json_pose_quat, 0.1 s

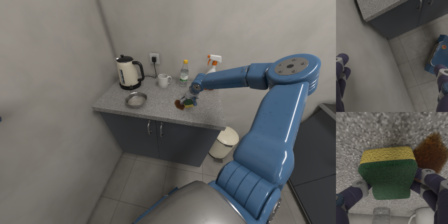R 575 -506 25, 43 -16 -89, 35 94 0, 51, tips 0 -35 145, 12 33 147, -12 33 147. L 567 211 358, 32 -26 -91, -91 -34 -22, 126, tips 0 75 145, 12 -74 147, -12 -74 147. Camera 144 -46 529, 58 -40 -71, -56 -83 1
{"right": {"position": [0.575, -0.506, 0.025], "rotation": [0.234, 0.171, 0.956, -0.043], "gripper": 0.051, "thumb": [0.000, -0.035, 0.145], "index": [0.012, 0.033, 0.147], "middle": [-0.012, 0.033, 0.147]}, "left": {"position": [0.567, 0.211, 0.358], "rotation": [0.013, 0.791, -0.572, 0.214], "gripper": 0.126, "thumb": [0.000, 0.075, 0.145], "index": [0.012, -0.074, 0.147], "middle": [-0.012, -0.074, 0.147]}}

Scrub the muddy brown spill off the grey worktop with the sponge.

{"right": {"position": [0.585, -0.480, 0.024], "rotation": [0.234, 0.170, 0.956, -0.041], "gripper": 0.036, "thumb": [0.000, -0.032, 0.145], "index": [0.012, 0.031, 0.146], "middle": [-0.012, 0.031, 0.147]}, "left": {"position": [0.566, 0.211, 0.358]}}
